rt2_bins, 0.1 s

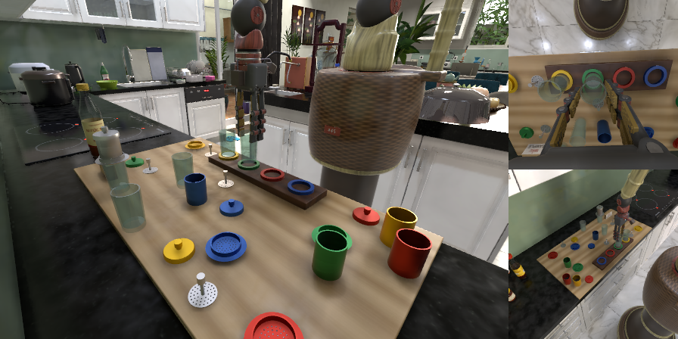R 511 -83 138, 0 0 -100, -3 100 0, 50. Camera 952 423 341, -61 -66 -43, -74 67 1

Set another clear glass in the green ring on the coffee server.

0 128 128 128 128 128 128 175
